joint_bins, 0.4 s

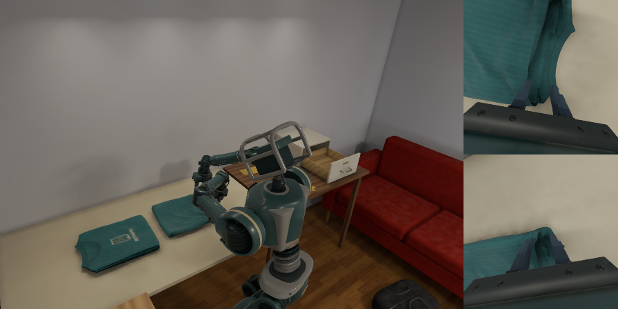R joints 91 27 -113 55 -82 60 50, 649 -239 852, 23 2 -97, -35 -93 -10, 37. L joints 85 -21 -105 53 -100 74 56, 482 -173 847, 24 1 -97, -35 -93 -10, 39. Torso joints 372. Base. Camera -430 990 1944, 50 -73 -46, -81 -59 5

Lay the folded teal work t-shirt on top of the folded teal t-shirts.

140 136 125 148 126 124 141 132 143 141 130 169 126 139 153 131 129 128 128 128
